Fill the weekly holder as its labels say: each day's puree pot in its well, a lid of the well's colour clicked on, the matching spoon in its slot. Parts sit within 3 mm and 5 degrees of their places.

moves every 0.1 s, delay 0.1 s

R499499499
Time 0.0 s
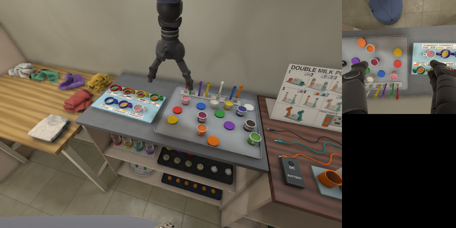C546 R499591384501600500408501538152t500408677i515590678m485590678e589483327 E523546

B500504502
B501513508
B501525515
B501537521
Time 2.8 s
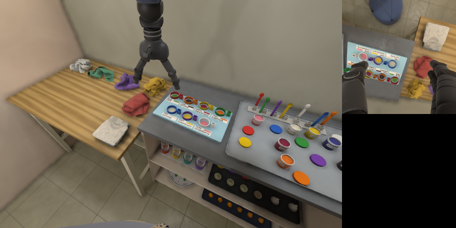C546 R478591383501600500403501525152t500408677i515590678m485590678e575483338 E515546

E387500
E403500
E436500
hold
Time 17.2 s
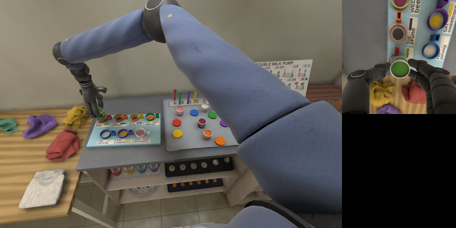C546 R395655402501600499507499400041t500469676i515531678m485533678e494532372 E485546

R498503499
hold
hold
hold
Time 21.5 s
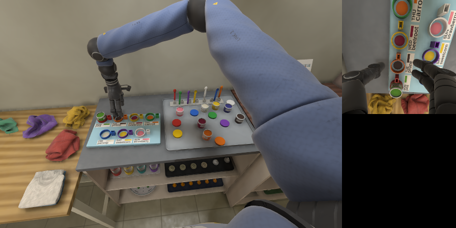C546 R429652405498600500507500400070t500453677i515545678m485545678e530526383 E485546

R554499499
R554498499
R555498499
R554499499
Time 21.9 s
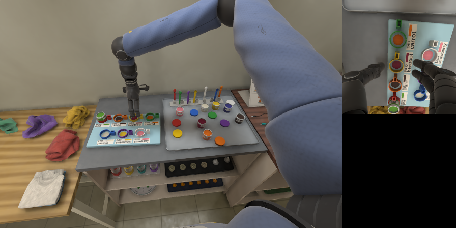C546 R453652405498600500507500400070t500453677i515545678m485545678e552523385 E485546

R554499500e547497496
R554499499e546496494
R555498499500500499500e549497492
R555499499e548501491
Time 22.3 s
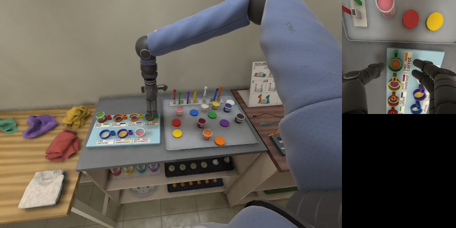C546 R476652405499600500507500400070t500453677i515545678m485545678e574521383 E485546

R554499499e547501489
R554499500e547500487
R554499499e547501485
R554499499e546502483
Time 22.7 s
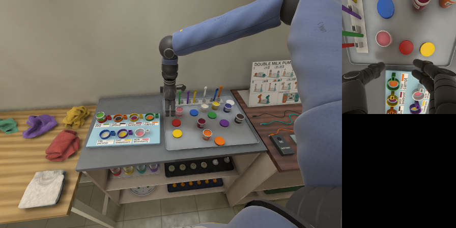C546 R501652405499600500508500400070t500453677i515545678m485545678e596520378 E485546

R555498499500500499500e546503481
R555498499e544503480
R555499499e544504478
R555499499e544505476
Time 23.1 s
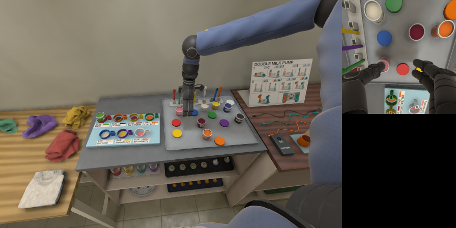C546 R527652406499600500508500400070t500453677i515545678m485545678e622521367 E485546

R554498499e542506475
R555498499e540506474
R554498499
R554499499
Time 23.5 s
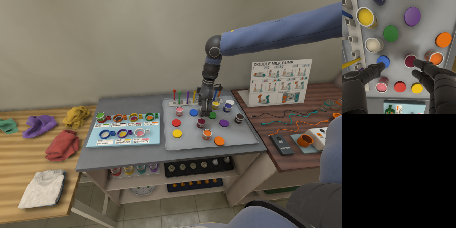C546 R548652406499600500508500400070t500453677i515545678m485545678e636522358 E485546

R555499499
R554500499e531508472
R553501499e533515470
R552501499501500498500e533525470
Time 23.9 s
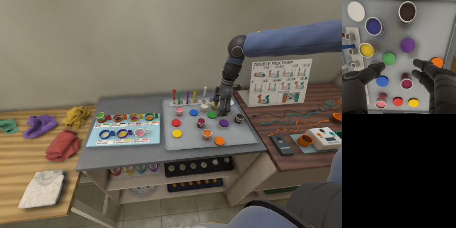C546 R572653406498600499508500400070t500453677i515545678m485545678e652526345 E485546

R552504498e528522472
R546505499e520512477
R538506499e516511481
R529507499e512511486
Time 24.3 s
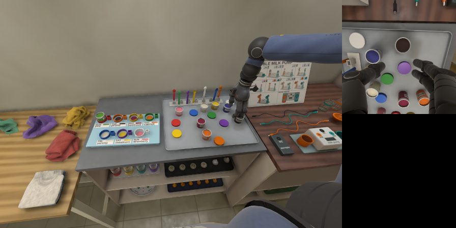C546 R594655407499600500508500400070t500453677i515545678m485545678e665534332 E485546

R521508499e507509492
R512507500e503506497
R506506499e501503499
R501503498
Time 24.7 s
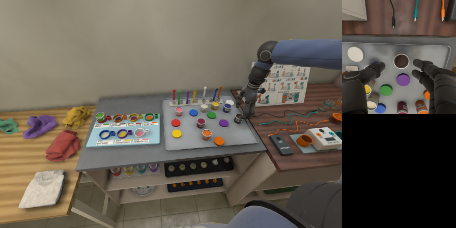C546 R604659407500600500508500400070t500453677i515545678m485545678e669538328 E485546

hold
hold
hold
hold
hold
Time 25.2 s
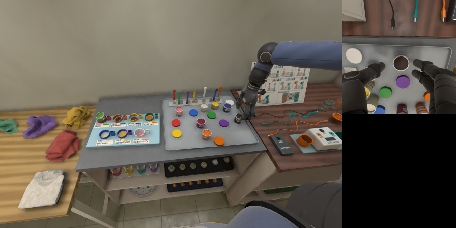C546 R605660407500600500508500400070t500453677i515545678m485545678e669538327 E485546

hold
R498498499
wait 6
R501505496t500505500i500495500m500495500
R502513494e502512499
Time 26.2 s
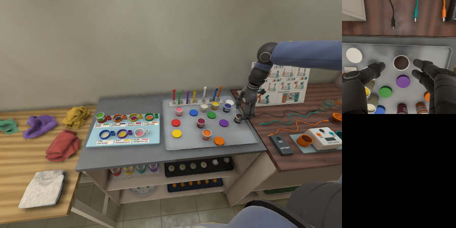C546 R604660407500600500508500400070t500453677i515545678m485545678e669538328 E485546

R502517496t500505500i500495500m500495500e502515500
R501517498t500505500i500495500m500495500e500512502
R499510499t500505500i500495500m500495500
R499504499t500505500i500495500m500495500
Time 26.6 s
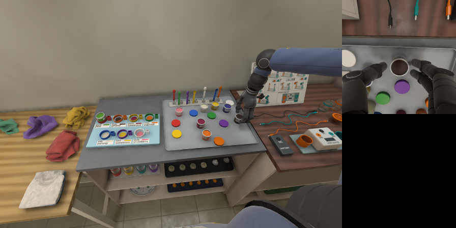C546 R605668406500600500508500400059t500459677i515540678m485540678e669543328 E485546

R499499499t500506500i500495500m500495500
Rt500506500i500495500m500495500
Rt500506500i500495500m500495500
Rt500506500i500495500m500495500
